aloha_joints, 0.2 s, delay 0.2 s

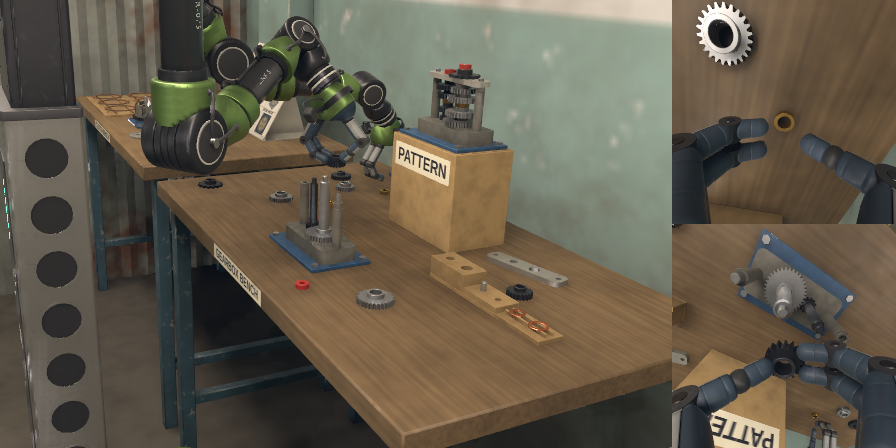R joints -36 -8 124 -44 -104 -103, 403 -83 178, 13 5 -99, -59 81 -4, 20, tips 0 -18 128, 12 19 131, -12 20 131. L joints -2 27 57 -11 -45 -163, 692 219 39, 0 0 -100, 98 18 0, 28, tips 0 23 129, 12 -22 131, -12 -22 131. Torso joints 761. Base. Camera -224 -1330 529, 43 84 -32, 90 -44 3
[-0.027, 0.467, 1.003, -0.185, -0.786, -2.853, 0.22, 0.000, 0.023, 0.129, 0.012, -0.022, 0.131, -0.012, -0.022, 0.131, -0.636, -0.134, 2.171, -0.767, -1.813, -1.802, 0.16, 0.000, -0.018, 0.128, 0.012, 0.019, 0.131, -0.012, 0.020, 0.131, 0.761, 0.000, 0.000, 0.000]

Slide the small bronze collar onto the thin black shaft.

[-0.028, 0.477, 0.977, -0.189, -0.768, -2.848, 0.22, 0.000, 0.023, 0.129, 0.012, -0.022, 0.131, -0.012, -0.022, 0.131, -0.748, -0.176, 2.167, -0.780, -1.727, -1.924, 0.05, 0.000, -0.008, 0.122, 0.012, 0.012, 0.127, -0.012, 0.012, 0.128, 0.761, 0.000, 0.000, 0.000]
